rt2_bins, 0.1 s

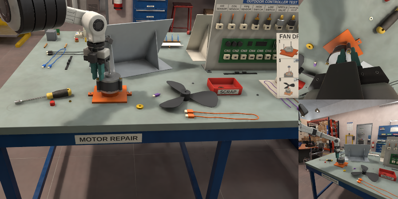R 775 12 986, 0 0 -100, 20 98 0, 19. Base. Camera -211 -298 1479, 86 8 -51, 11 -99 4

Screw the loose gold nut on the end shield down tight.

0 128 128 128 128 128 168 203 128 128 128
